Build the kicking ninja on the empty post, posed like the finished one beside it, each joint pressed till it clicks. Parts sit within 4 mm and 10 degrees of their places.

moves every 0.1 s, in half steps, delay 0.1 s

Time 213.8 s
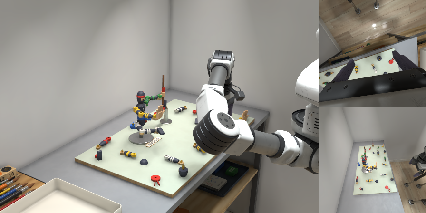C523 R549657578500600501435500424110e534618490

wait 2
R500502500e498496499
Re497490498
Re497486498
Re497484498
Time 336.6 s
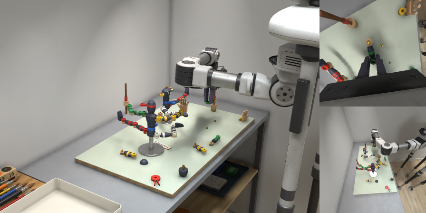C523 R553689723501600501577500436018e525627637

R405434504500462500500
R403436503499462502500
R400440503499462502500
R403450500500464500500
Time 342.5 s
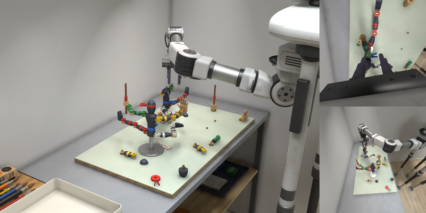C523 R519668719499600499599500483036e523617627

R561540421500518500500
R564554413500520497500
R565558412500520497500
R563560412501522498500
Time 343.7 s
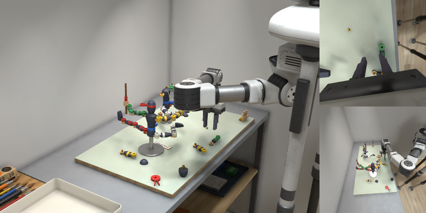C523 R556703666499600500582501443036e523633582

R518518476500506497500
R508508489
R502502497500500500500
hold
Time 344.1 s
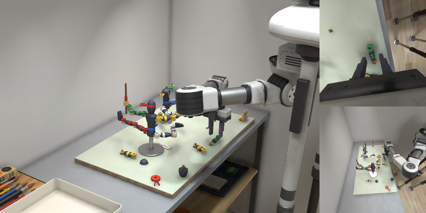C523 R560706662500600500580500440036e524634579

hold
hold
R497508500
R496518502500498500500
R498528503
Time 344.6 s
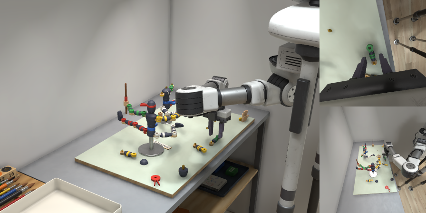C523 R559708662500600500580500440036e524635580

R499530502
R500524500
R500514500
R500506500
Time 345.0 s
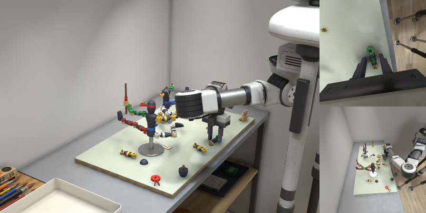C523 R559713662500600500580500440036e524637580

R500502500
R500500500500500500464
R500500500
hold
hold
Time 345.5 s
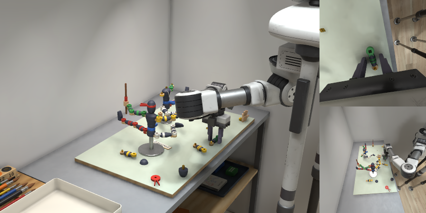C523 R559713662500600500580500440024e524637580

hold
hold
hold
hold
R500486500
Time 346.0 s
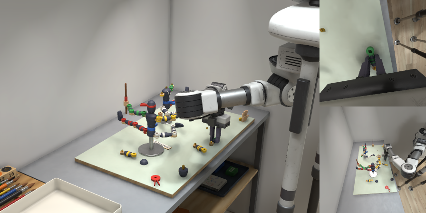C523 R559713662500600500580500440015e524637580

R498472503500496500500
R494462515500484500500
R487460530500470500500
R480460550499450502500e488498543
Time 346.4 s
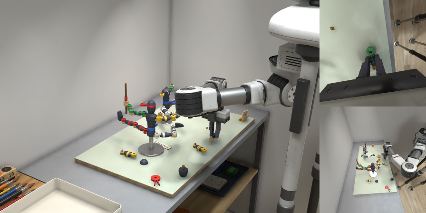C523 R558706665500600500587500450015e523634582

R474462565499434502500
R472462574500428500500
R471462576500426500500
R470462575502424501500
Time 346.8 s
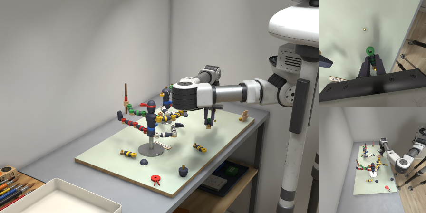C523 R552698680500600499600500499015e520634596

R468462576502424501500
R468462576500426500500
R471462576499426502500
R471462576500424503500
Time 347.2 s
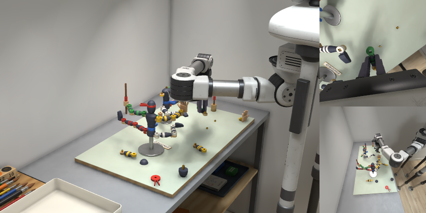C523 R546689697500600500585500553015e520630610

R470464575500424503500
R467464575502424501500e508486560
R466464577502424501500
R466466577500426500500
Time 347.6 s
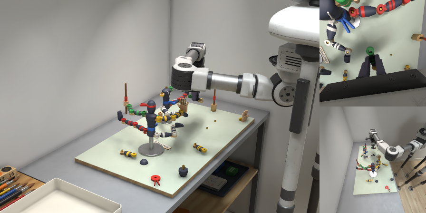C523 R539681713500600500543500590015e521626624

R464466575499426502500
R461468576500426503500
R459472572500428503500
R459480562502438501500
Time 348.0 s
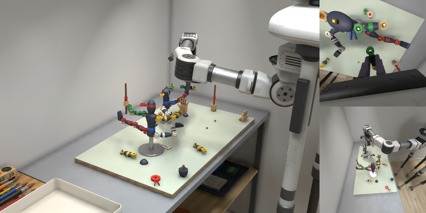C523 R531674729500600499490501600015e526621639

R462486549502450501500
R471492533502466501500
R481496519500480500500
R491498508500490500500
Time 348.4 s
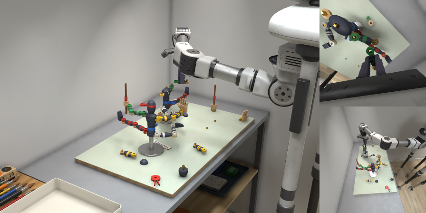C523 R524672737500600500463500593015e530620647

R498500503
hold
hold
hold
R492504504
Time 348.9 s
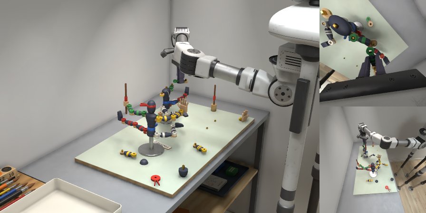C523 R524672737500600500462500592015e530620647

R483506510499500502500
R483508510
R488508506
R495510504
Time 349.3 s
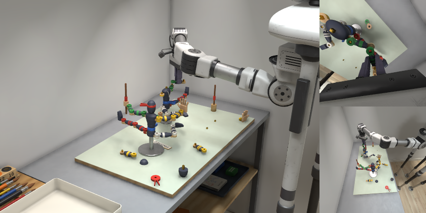C523 R521674739500600499462500592015e531621649

R498512503
R499514502
R500512500
R502510501
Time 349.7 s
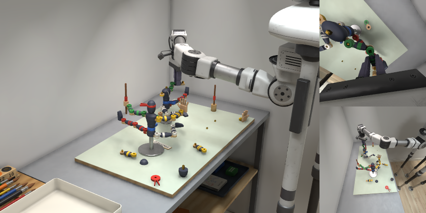C523 R521676739499600499462500592015e531622650

hold
hold
R500500500500500500511
hold
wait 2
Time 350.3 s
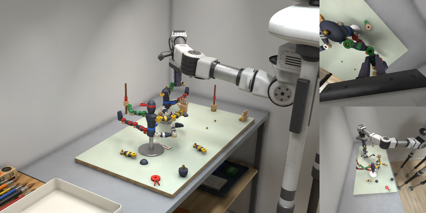C523 R521677739499600499462500592015e531622649

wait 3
R500500500
hold
hold
R500490500
R498478499
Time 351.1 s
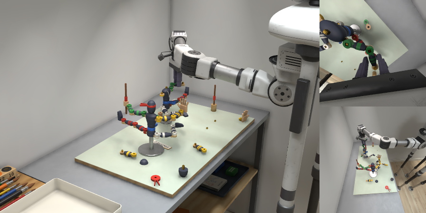C523 R521676739499600499462500592026e531622650

R492472497500502500500
R486474495500502500474
R477480491501504498500
R471488489501506498500
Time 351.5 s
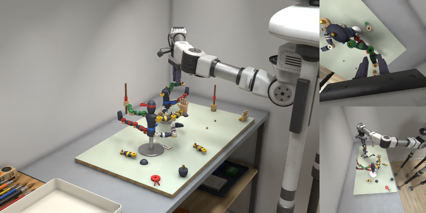C523 R519671739499600500463500593026e531620649

R474500488
R483512493500502500500
R492520497
R500522500
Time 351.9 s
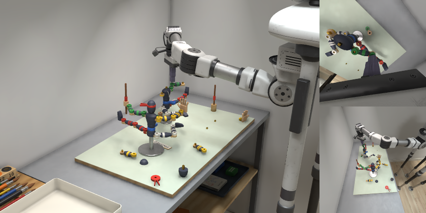C523 R514672737500600500465500594000e530621648

R502524501
R500528500
R500532500
R500536497
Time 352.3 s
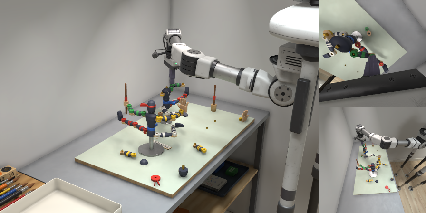C523 R514674737499600501466499594000e530621648

hold
hold
R500522497
R500508497497500498536
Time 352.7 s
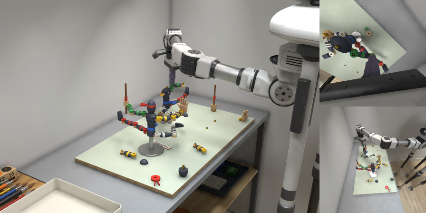C523 R514674737499600501466499594000e530621648

R500484497
R500460497
R500454500
R502466501
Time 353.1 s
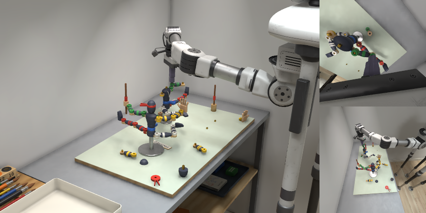C523 R514668736500600500466500594002e531618648

R500486500
hold
hold
hold
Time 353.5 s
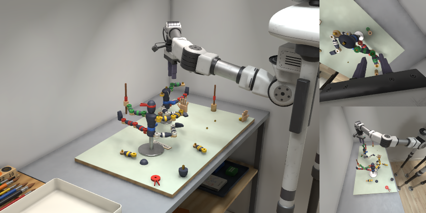C523 R514665736500600500466500594036e531617648

hold
R494502501500508503500
R487506500499520504500
R477512498500536507500
R468518496499554512500
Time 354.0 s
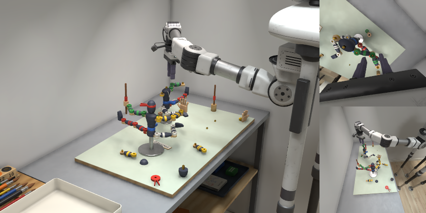C523 R511667736497600500480500598036e531617648

R461524496499568514500
R457528498501574516500
R455530497504578515500
R460532497506580515500e479528465
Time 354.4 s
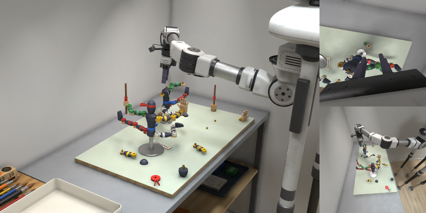C523 R503672736486599505533500595036e529619644

R462534497508580513500e479530455
R464536498509578512500
R464534498512578511500
R468534499514580508500
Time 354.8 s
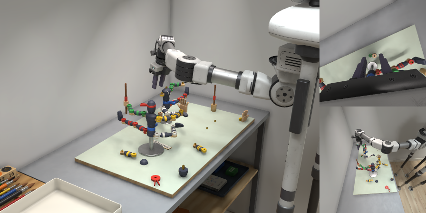C523 R495680735484597520579500561036e524626635

R471534499515580506500
R474536495516580505500
R479540492518578503500
R486540489519578501500
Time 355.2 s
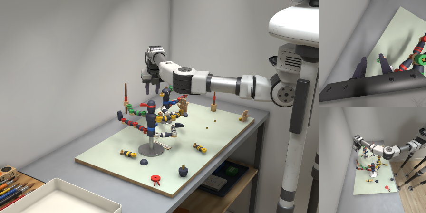C523 R489687734498593537600500507036e522636628

R494544485518578499500
R501544481519578494500
R509546477519576491500
R517546473516572492500
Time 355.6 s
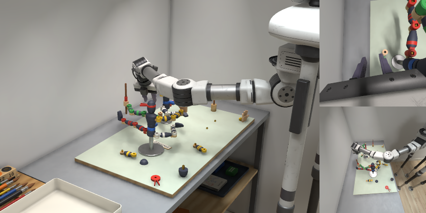C523 R489697730524587543588499452036e523647629

R520542473513564492500
R519534477512552491500
R515522484508534493500
R510514490502520497500
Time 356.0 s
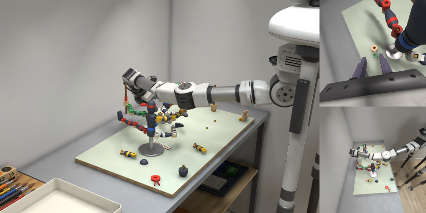C523 R493704725545581537564500423036e527651636

R505506494501510498500
hold
hold
hold
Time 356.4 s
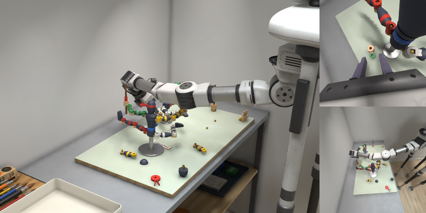C523 R493705725547581536560500420036e527651638

hold
R502508504499500502500
R506518509
R510526513
R515530514
R513524510
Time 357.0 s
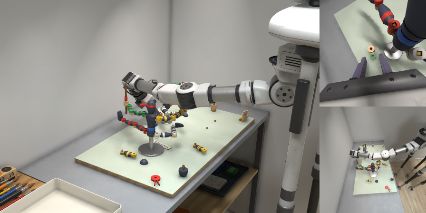C523 R495709727547581535560500420036e528653639

R508514506
R503506502
hold
hold
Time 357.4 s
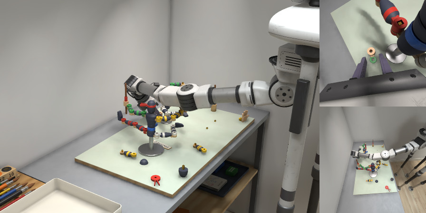C523 R496712728547581535560500420036e529654640

R500500500500500500464
hold
hold
hold
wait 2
